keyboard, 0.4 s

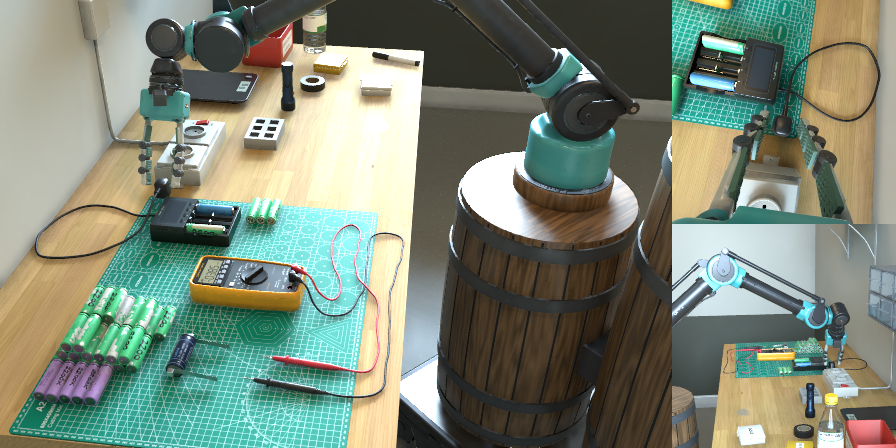R -325 754 1266, -7 88 -48, -99 0 15, 44. Camera 813, 1 56 83, 100 -1 0

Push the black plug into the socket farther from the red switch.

> w1 x44
